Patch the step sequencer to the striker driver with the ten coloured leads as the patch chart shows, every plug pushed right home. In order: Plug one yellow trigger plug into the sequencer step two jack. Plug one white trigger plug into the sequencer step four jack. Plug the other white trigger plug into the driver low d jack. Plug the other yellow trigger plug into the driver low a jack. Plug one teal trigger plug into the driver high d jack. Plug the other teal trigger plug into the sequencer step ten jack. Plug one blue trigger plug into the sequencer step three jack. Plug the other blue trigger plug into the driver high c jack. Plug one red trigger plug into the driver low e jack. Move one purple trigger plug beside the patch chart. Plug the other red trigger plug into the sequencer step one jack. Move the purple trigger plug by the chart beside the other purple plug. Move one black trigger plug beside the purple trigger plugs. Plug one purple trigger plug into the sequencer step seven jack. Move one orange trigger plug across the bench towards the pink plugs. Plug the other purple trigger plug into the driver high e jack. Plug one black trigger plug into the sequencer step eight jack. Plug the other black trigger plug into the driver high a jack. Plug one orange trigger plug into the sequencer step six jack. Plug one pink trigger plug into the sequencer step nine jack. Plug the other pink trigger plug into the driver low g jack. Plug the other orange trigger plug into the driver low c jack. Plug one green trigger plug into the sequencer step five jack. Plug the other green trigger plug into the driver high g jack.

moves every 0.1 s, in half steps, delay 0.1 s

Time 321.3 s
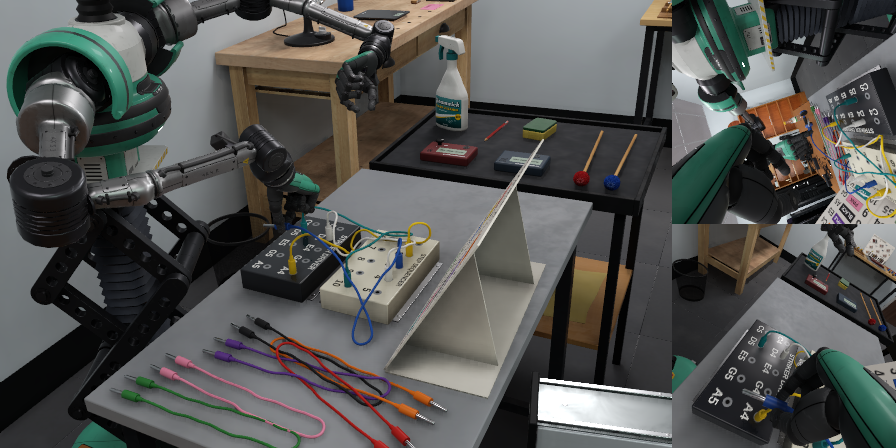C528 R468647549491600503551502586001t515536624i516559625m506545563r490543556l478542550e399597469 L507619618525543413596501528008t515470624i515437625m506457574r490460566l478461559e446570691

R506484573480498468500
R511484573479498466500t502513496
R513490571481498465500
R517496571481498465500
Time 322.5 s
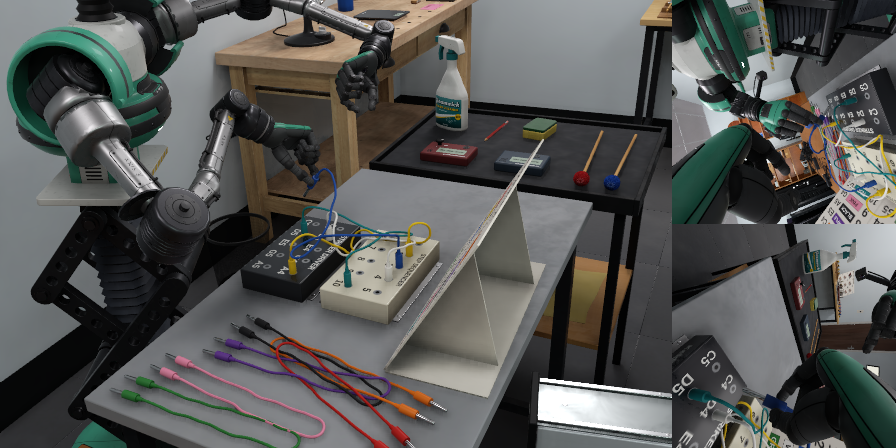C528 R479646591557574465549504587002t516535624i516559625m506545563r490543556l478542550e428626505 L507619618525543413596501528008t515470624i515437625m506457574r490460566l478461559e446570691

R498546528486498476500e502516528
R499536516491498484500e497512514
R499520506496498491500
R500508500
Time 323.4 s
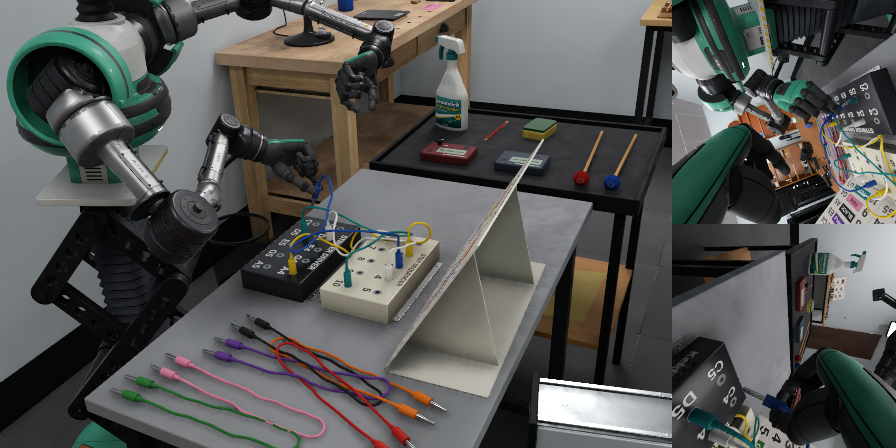C528 R479653595567563461548504588002t516535624i516559625m506545563r490543556l478542550e428629509 L507619618525543413596501528008t515470624i515437625m506457574r490460566l478461559e446570691

R498520501499500484500
R498528501500500486500
R498530501
R498524501
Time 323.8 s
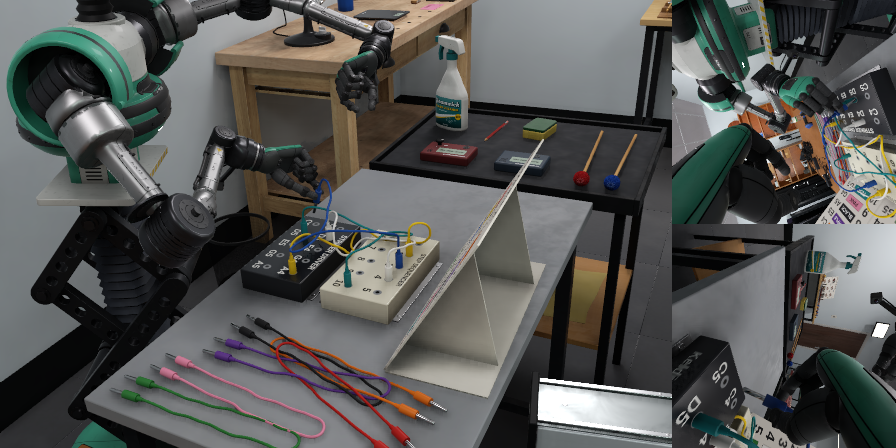C528 R479657596573555460548499588002t516535624i516559625m506545563r490543556l478542550e426631509 L507619618525543413596501528008t515470624i515437625m506457574r490460566l478461559e446570691

R500514500
R500506500
hold
hold
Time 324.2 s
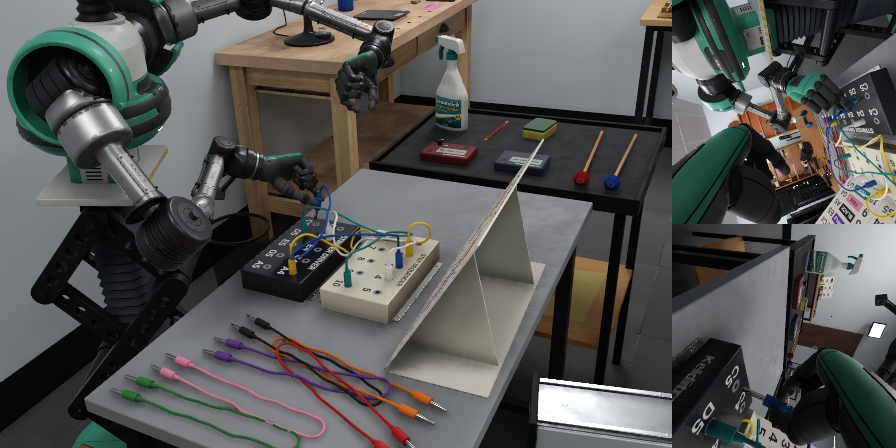C528 R479660596574554460548499588002t516535624i516559625m506545563r490543556l478542550e425632509 L507619618525543413596501528008t515470624i515437625m506457574r490460566l478461559e446570691

R500504500
R501510502
R501512502
R498510501
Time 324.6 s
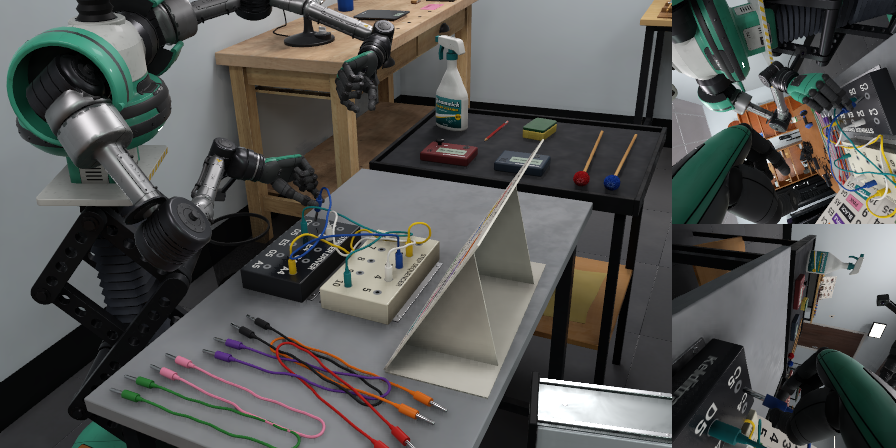C528 R479662596574555460548499588002t516535624i516559625m506545563r490543556l478542550e425632509 L507619618525543413596501528008t515470624i515437625m506457574r490460566l478461559e446570691

R498508501
R500506500
R500504500
hold
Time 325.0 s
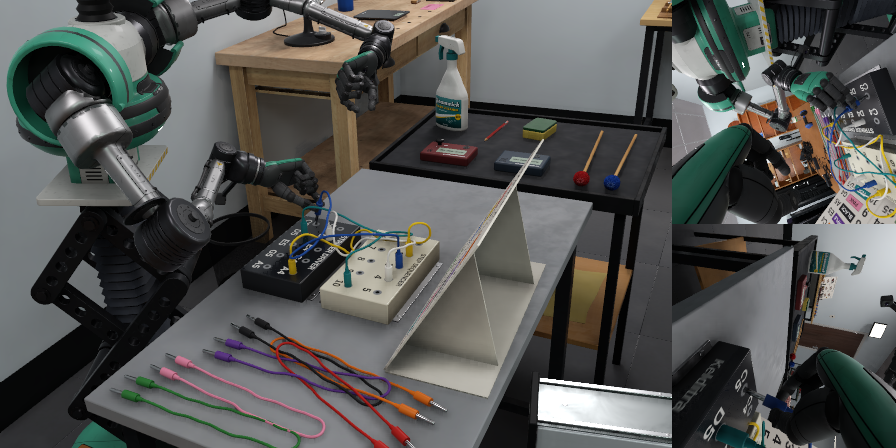C528 R479664596574555460548499588002t516535624i516559625m506545563r490543556l478542550e424632509 L507619618525543413596501528008t515470624i515437625m506457574r490460566l478461559e446570691

hold
hold
R497500502
R492502503
R488502503
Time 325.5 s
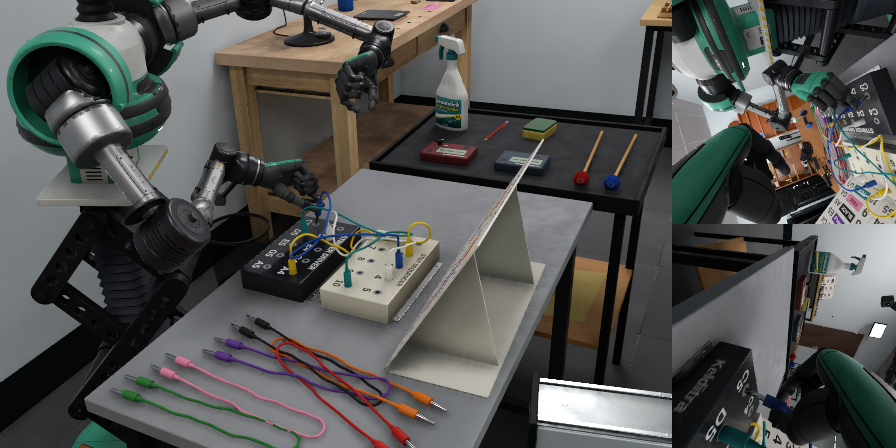C528 R479664596574555460548499588002t516535624i516559625m506545563r490543556l478542550e424632509 L507619618525543413596501528008t515470624i515437625m506457574r490460566l478461559e446570691

R485502506
R487506506
R491508504
R496510501
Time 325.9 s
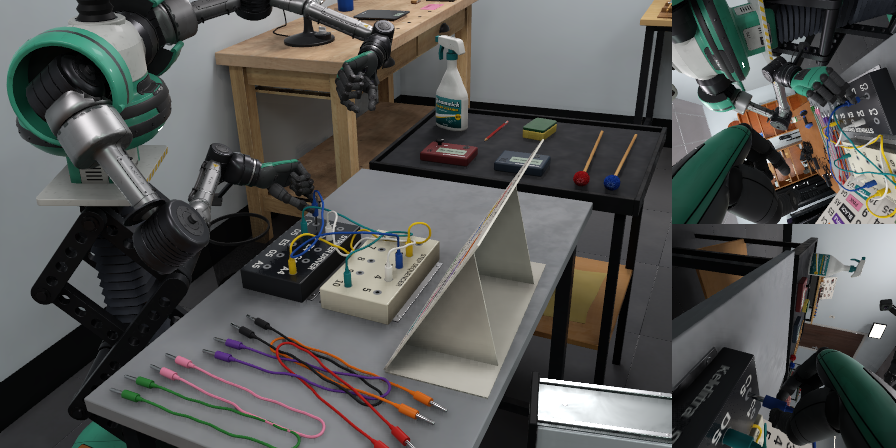C528 R477665597574555460548499588002t516535624i516559625m506545563r490543556l478542550e423634510 L507619618524543413596501528008t515470624i515437625m506457574r490460566l478461559e446570691

R497512499e503498501
hold
R500506500
hold
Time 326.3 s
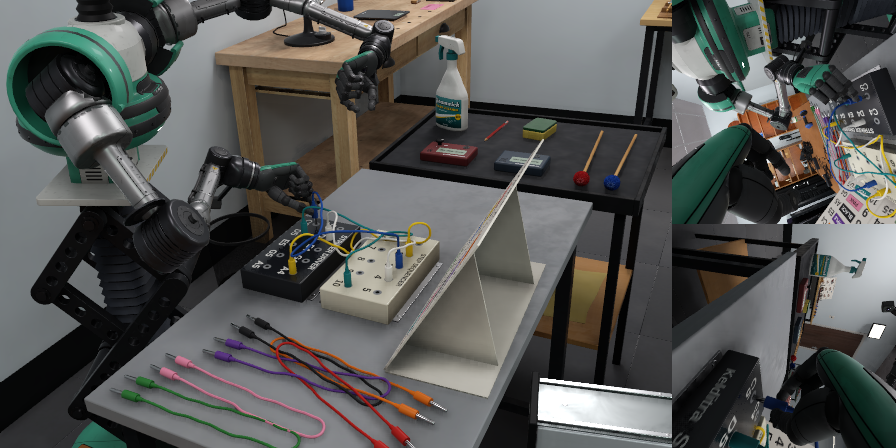C528 R476666597574554460548498588001t515536624i516559625m506545563r490543556l478542550e424633510 L506619618525543413596501528008t515470624i515437625m506457574r490460566l478461559e446570691

hold
Rt502510497i501490497
R500498500t501504499i501497499
Rt500499500i500501500
Rt500499500i500501500
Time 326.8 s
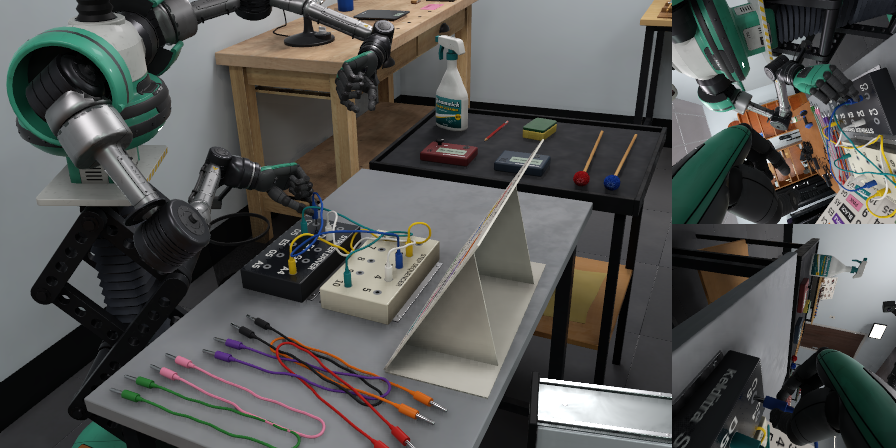C528 R476666597574554460548499588003t515535624i516560625m506545563r490543556l478542550e424633511 L506619618524543413596501528008t515470624i515437625m506457574r490460566l478461559e446570691

R503498498503500508500t500498500i500502500
R505498497505500514500
R503498498503500512500t500499500
hold
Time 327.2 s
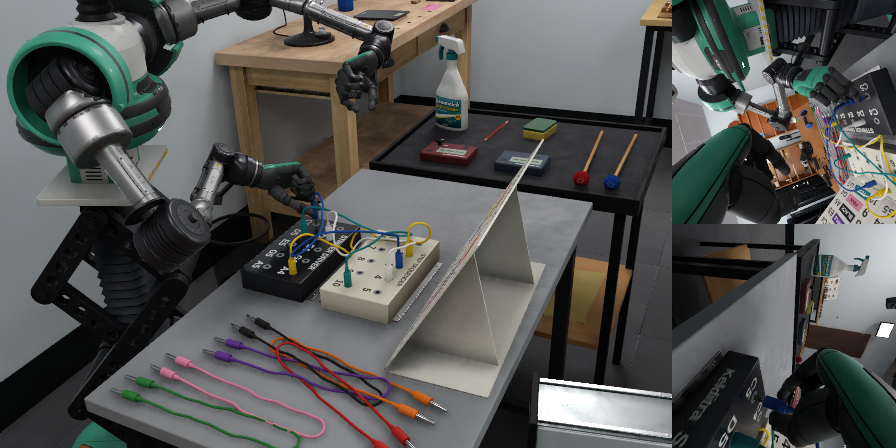C528 R477666597570560462548500588006t515533624i516562625m506545563r490543556l478542550e424633510 L506619618525543413596501528008t515470624i515437625m506457574r490460566l478461559e446570691

Rt500498500m500498503r500498504l500498504
Rm500499504l501497504
Rt500503500i499498500m500499511r500498510l501497509
Rt500505500i500496500l501499506
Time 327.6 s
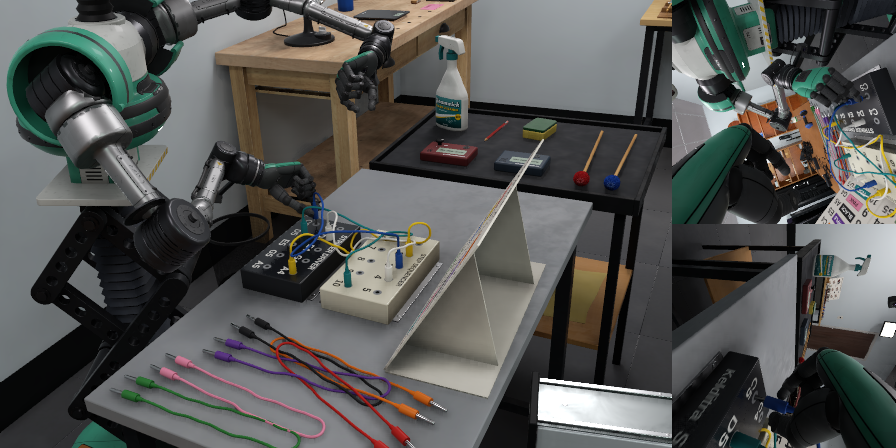C528 R477666597570561462548500588006t515532624i516562625m507543568r490541561l479539555e424633510 L507619618525543413596501528008t515470624i515437625m506457574r490460566l478461559e446570691

Ri500496500
Rt500501500i500499500
Rt502514495i503486495m500500499r500500499l500500499
Rt503528487i505473487m500500497r500500497l500500497
Rt505537480i507464479
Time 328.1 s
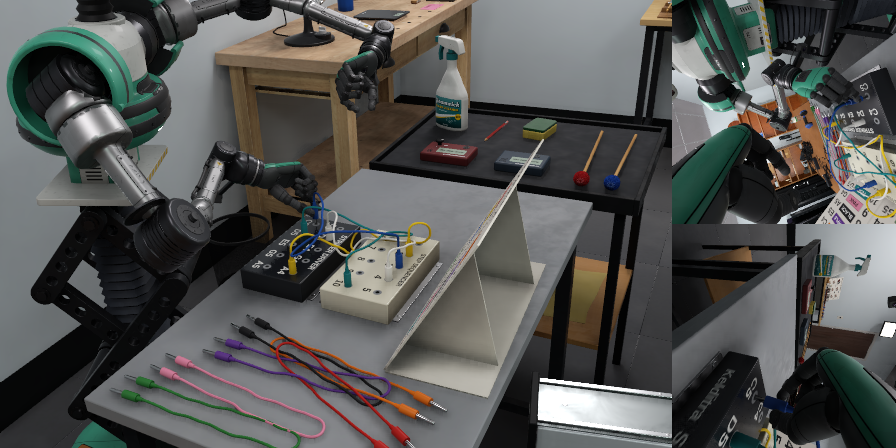C528 R477666597570560462548500588002t515535624i516560626m506544574r490541566l479539559e424633510 L507619618525543413596501528008t515470624i515437625m506457574r490460566l478461559e446570691

Rt505535481m500500497r500500497l501501497
Rm500500497r500500497l501501498
Rm500500497l501501498
Rm500500497r500500497l500500498
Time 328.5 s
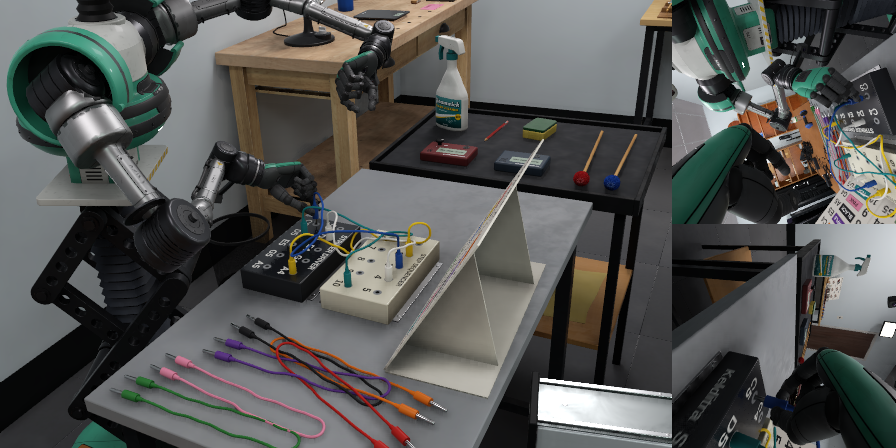C528 R477666597570560462548500588000t515538624i516559625m507544570r490541562l479540556e424633510 L507619618525543413596501528008t515470624i515437625m506457574r490460566l478461559e446570691

hold
R499504498m500500497r500501497l500500498
R499510498
R499516498
R500520500t505534482m500500497r500501498l500501499
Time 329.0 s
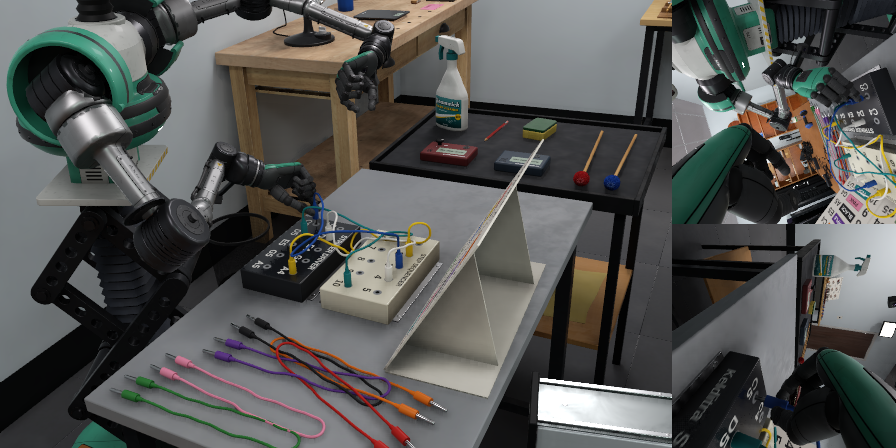C528 R477667597570560462548500588000t515538623i516559625m507544566r490541558l479540553e424633510 L507619618525543413596501528008t515470624i515437625m506457574r490460566l478461559e446570691

R499524498
R501526497
R502528496m500501499r499501499l500501499
R501524497
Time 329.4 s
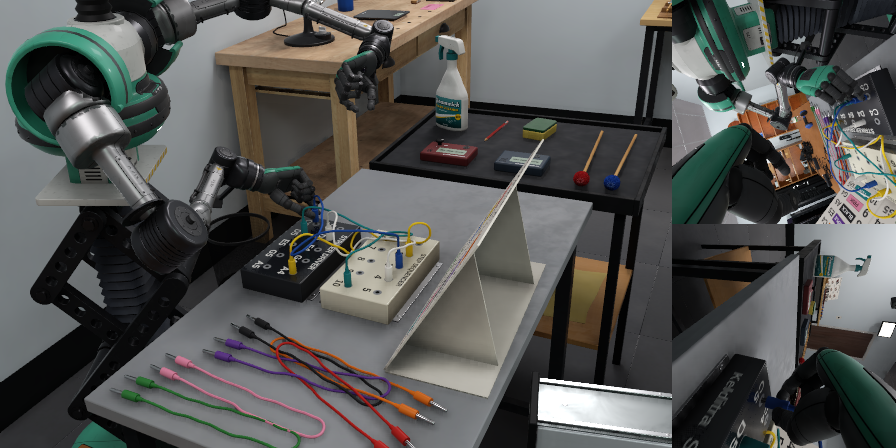C528 R477670597570560462548499588000t513538623i516559625m507544563r490542557l478541552e423634510 L506619618525543413596501528008t515470624i515437625m506457574r490460566l478461559e446570691

R501520497
hold
hold
hold
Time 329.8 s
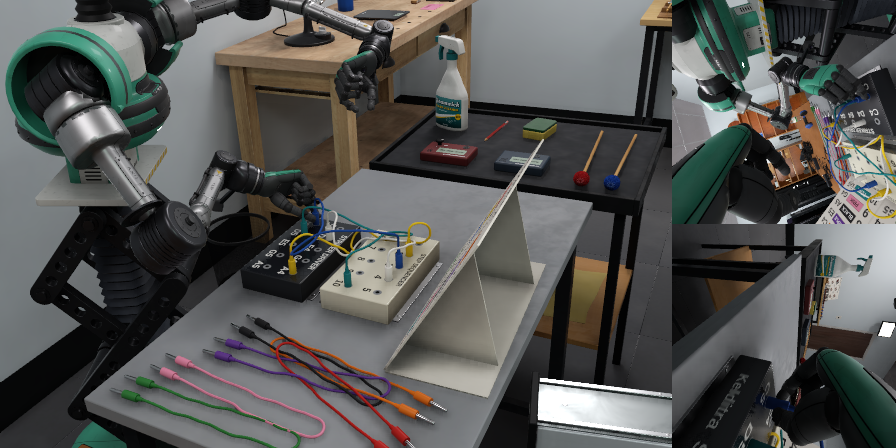C528 R477671597571560462548499588000t513537623i516559625m507545563r490543556l478542551e423634510 L506619618525543413596501528008t515470624i515437625m506457574r490460566l478461559e446570691

R501506497t504519493i503481492
R502500499t500501500i500500501
R502500499t500499500i500501500
R500500500t500499500i500501500
R497494502t500499499i500501499
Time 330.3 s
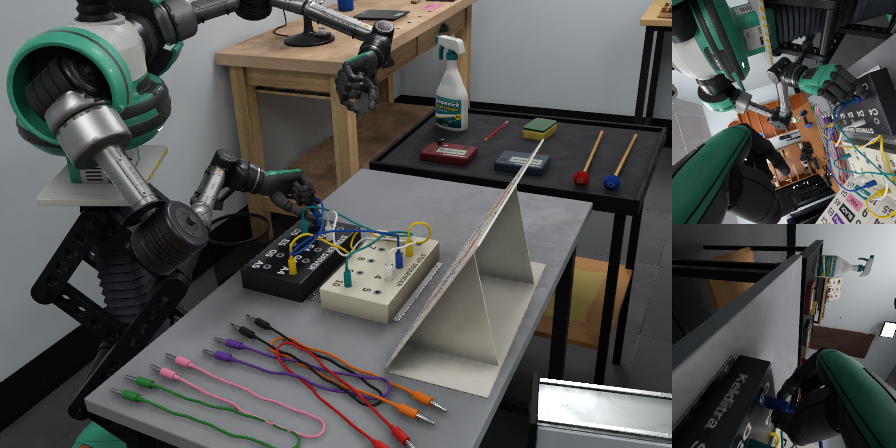C528 R476671597570561462548500588002t513535624i515561626m507545563r490543556l478542551e423634510 L507619618525543413596501528008t515470624i515437625m506457574r490460566l478461559e446570691

R491484504t500498499i500502499
R482470510
R477456513t500497500i500502500m500500502r500499501l500499501e510498510
R477438513t501497501i500500501m500500504r500498504l500500503e516494513
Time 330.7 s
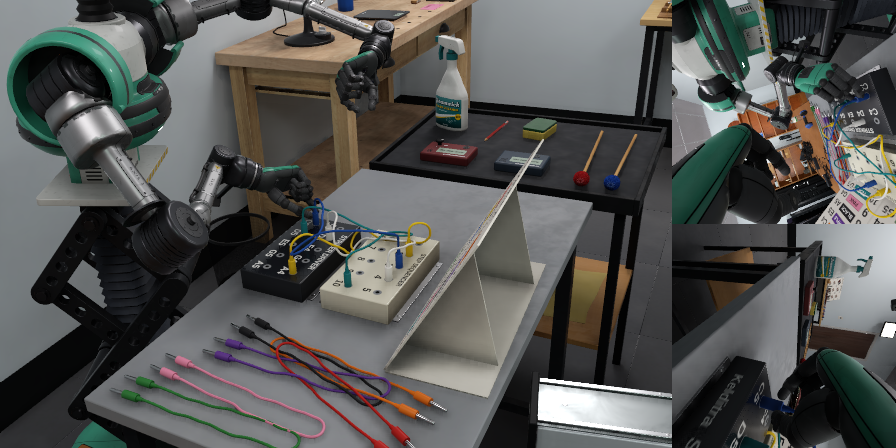C528 R475668598570561462548500588005t513534623i516563625m507545563r490543556l478542551e423634511 L507619618524543413596501528008t515470624i515437625m506457574r490460566l478461559e446570691

R482422512m500499504r500499504l500499504
R488414508t502498501m500499507r500499507l501497504
R493414505m499500504l501498505
R498430504m499501504r500499505
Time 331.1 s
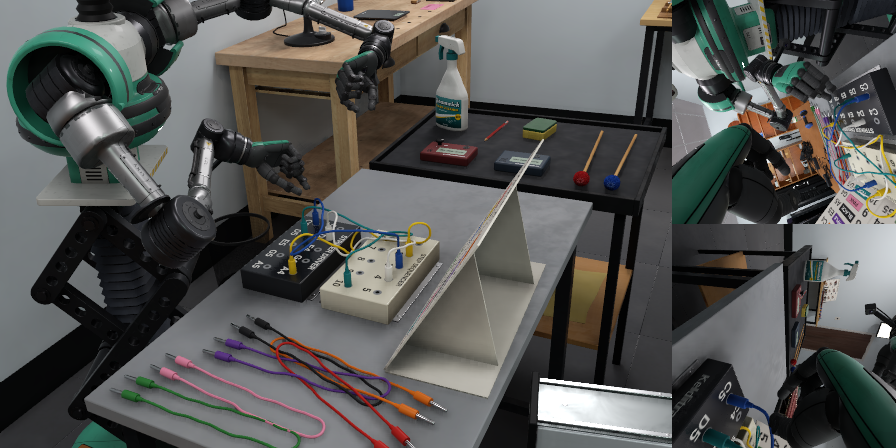C528 R471653601570561462548500588008t514531624i516563626m507544568r490541561l478540555e426633514 L507619618525543413596501528008t515470624i515437625m506457574r490460566l478461559e446570691

R501452502m500500502r500500502
R500474500m500500502r500500502l501500502
Rm500500502
Rm500500502
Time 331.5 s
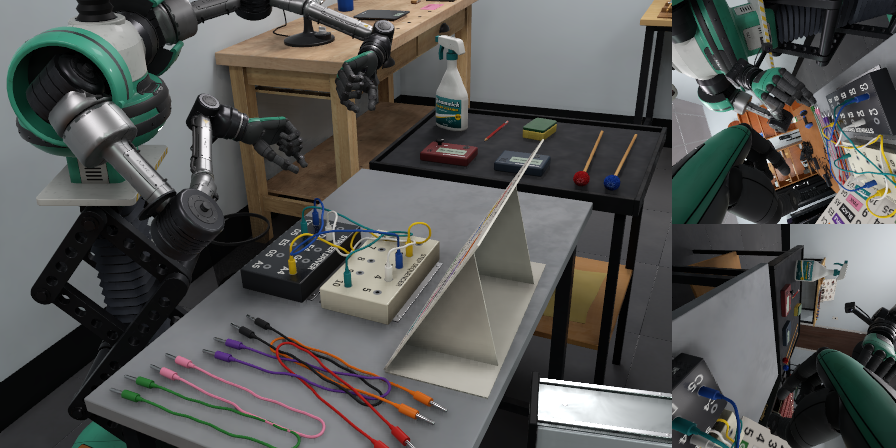C528 R471642601570561462548500588009t515530624i516563626m506544572r490540565l479539559e429632516 L507619618525543413596501528008t515470624i515437625m506457574r490460566l478461559e446570691

hold
hold
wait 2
R500500500 L502500503 B499498500
L503500508 B498496500
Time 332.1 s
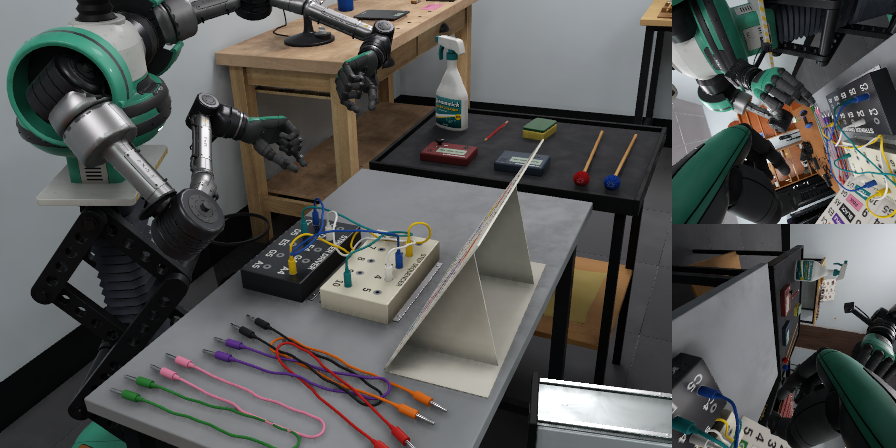C528 R471642601570561461548500588008t515530624i516563626m506544574r490540566l479539560e429632516 L507619618524543413596501528008t515470624i515437625m506457574r490460566l478461559e446570691

L505500511 B497495500
L508498512 B496493500
L509498516 B495491500
L511498519 B494490500
